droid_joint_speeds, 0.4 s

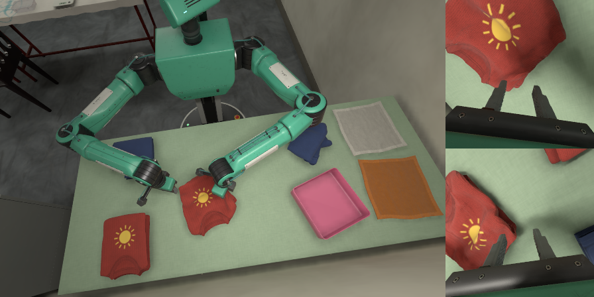R joints 89 44 -84 104 -92 91 81, 595 -200 110, 7 4 -100, -37 -93 -6, 48. L joints 100 21 -100 89 95 -82 -57, 631 39 107, 8 -1 -100, -82 56 -7, 47. Torso joints 479. Base. Camera 816 58 947, -41 0 -91, 13 99 -6

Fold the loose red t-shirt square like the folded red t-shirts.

[0.01, -0.02, 0.00, -0.10, 0.05, 0.07, -0.73, 0.53, -0.08, -0.05, 0.05, -0.31, 0.04, -0.07, -0.88, 0.57, 0.000, 0.000, 0.000, 0.000]
